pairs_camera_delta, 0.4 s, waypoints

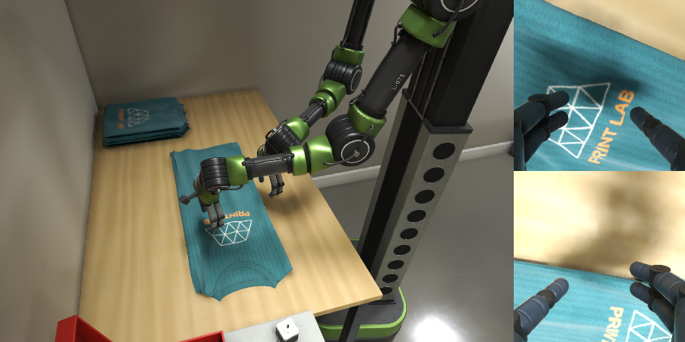R 37 49 1223, -2 77 64, 52 55 -65, 63, tips 0 -41 145, 12 39 147, -12 39 147. L -145 139 1113, -1 76 65, -53 -56 64, 63, tips 0 41 146, 12 -39 147, -12 -39 146. Base. Camera 1716, 1 -77 -64

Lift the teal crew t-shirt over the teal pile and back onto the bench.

R: position x=+0 y=-1 z=+1 rotation rx=-0.1 ry=+0.0 rz=+0.0 grip=+1 index index_x=+0 index_y=+0 index_z=+0 middle middle_x=+0 middle_y=+0 middle_z=+0 | L: position x=+0 y=-1 z=+1 rotation rx=-0.1 ry=+0.0 rz=+0.0 grip=+1 thumb thumb_x=+0 thumb_y=+0 thumb_z=+0 index index_x=+0 index_y=-1 index_z=+0 middle middle_x=+0 middle_y=-1 middle_z=+0 | base forward=+42 left=+51 turn_left=-11.5
